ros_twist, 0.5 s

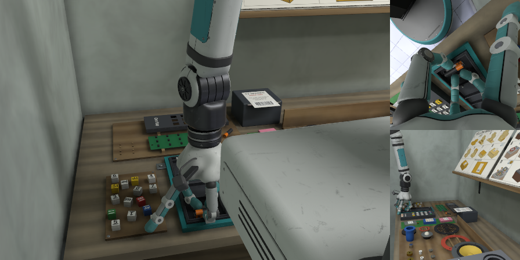R 379 165 835, -9 0 -100, 99 -6 -9, 21, tips 0 -19 133, 108 -35 134, 11 15 133, -11 15 133, -111 -36 131. Base. Camera -133 320 1289, 86 -23 -46, -25 -97 0

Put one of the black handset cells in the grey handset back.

twist: {linear: {x: -0.023, y: 0.000, z: 0.026}, angular: {x: 0.01, y: 0.06, z: 0.03}}
gripper: {position: 0.021}
thumb: {thumb_x: 0.000, thumb_y: 0.001, thumb_z: -0.001}
index: {index_x: -0.001, index_y: -0.001, index_z: 0.001}
middle: {middle_x: 0.000, middle_y: 0.000, middle_z: 0.000}
ring: {ring_x: 0.000, ring_y: 0.000, ring_z: 0.000}
little: {little_x: -0.005, little_y: -0.002, little_z: -0.005}
cmd_vel: {linear: {x: 0.000, y: 0.000}, angular: {z: 0.000}}
